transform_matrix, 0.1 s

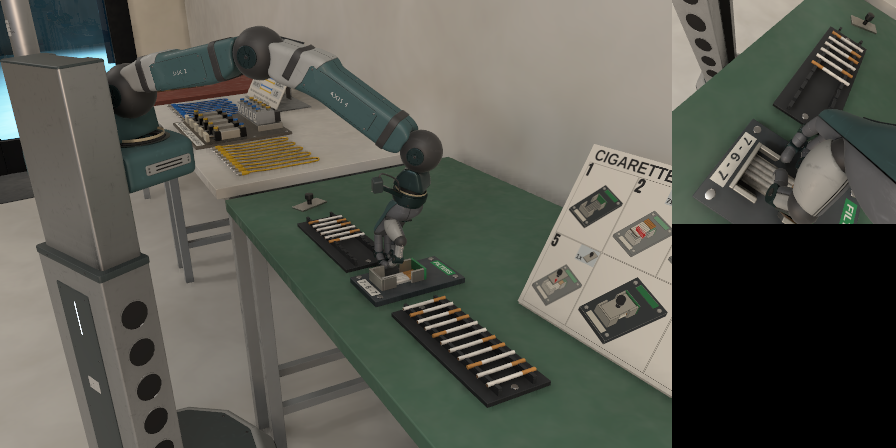R 195 -579 29, -38 -29 -88, 38 82 -44, 4, tips 18 34 106, 19 61 108, 6 44 69. Base. Camera -686 -1253 590, 68 62 -38, 66 -75 -6
matrix: -0.841 0.381 -0.383 0.195 0.501 0.815 -0.291 -0.579 0.202 -0.437 -0.877 0.029; gripper: 0.004; thumb: 0.018 0.034 0.106; index: 0.019 0.061 0.108; middle: 0.006 0.044 0.069
base: 0.000 0.000 0.000

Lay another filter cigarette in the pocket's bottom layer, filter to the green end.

matrix: -0.841 0.381 -0.384 0.196 0.501 0.815 -0.290 -0.578 0.202 -0.436 -0.877 0.042; index: 0.018 0.061 0.108; middle: 0.006 0.044 0.073
